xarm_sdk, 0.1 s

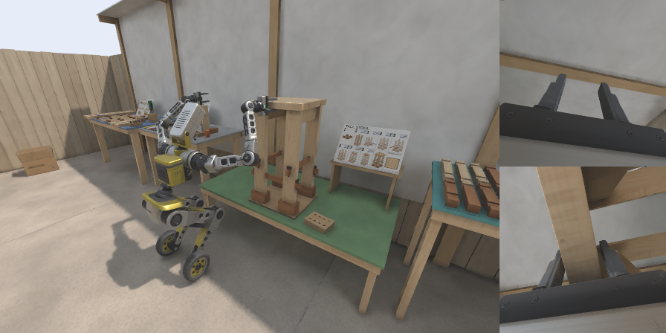R 436 -459 729, 97 -25 0, 0 0 -100, 52. L 575 340 735, 99 -15 6, -5 2 100, 52. Base. Camera -691 -1182 870, 71 59 -38, 63 -77 -1
right.set_servo_cartesian([436.3, -459.2, 729.1, -89.8, -0.1, -104.7])
right.set_gripper_position(402)
left.set_servo_cartesian([575.0, 340.1, 735.0, 86.8, 0.6, 81.2])
left.set_gripper_position(401)
base.move(0.0, 0.0, 0.0)

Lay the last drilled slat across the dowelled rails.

right.set_servo_cartesian([436.5, -459.2, 728.1, -90.0, 0.0, -104.8])
right.set_gripper_position(426)
left.set_servo_cartesian([574.9, 340.2, 735.1, 86.8, 0.6, 81.2])
